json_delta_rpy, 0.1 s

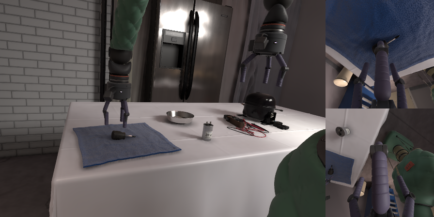R 407 -68 261, 0 0 -100, -50 -87 0, 102. L 651 325 74, 0 0 -100, -4 -100 0, 66. Camera -34 449 295, 89 -39 -22, -38 -92 9

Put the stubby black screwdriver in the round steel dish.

{"left": {"position": {"x": 0.2, "y": 0.3, "z": -6.9}}}
